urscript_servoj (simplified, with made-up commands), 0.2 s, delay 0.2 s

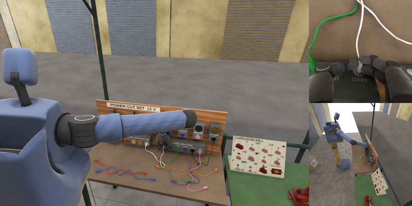R joints 77 62 -107 89 -56 -10 33, 735 -559 52, 12 -2 -99, 13 99 0, 2, tips 0 -16 160, 15 4 160, -15 13 161. Torso joints 911. Base. Camera -594 -643 1197, 88 11 -46, 11 -99 -1
servoj([1.3369, 1.0857, -1.8594, 1.5605, -0.9696, -0.1796, 0.5817])
rq_move(252)
set_thumb([0.000, -0.016, 0.160])
set_index([0.015, 0.004, 0.160])
set_middle([-0.015, 0.013, 0.161])
set_torso([0.911])
set_base([0.000, 0.000, 0.0000])

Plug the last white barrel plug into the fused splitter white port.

servoj([1.3383, 1.0845, -1.8584, 1.5553, -0.9716, -0.1762, 0.5791])
rq_move(255)
set_thumb([0.000, -0.013, 0.156])
set_index([0.015, 0.011, 0.158])
set_middle([-0.015, 0.013, 0.158])
set_base([0.000, 0.000, 0.0002])
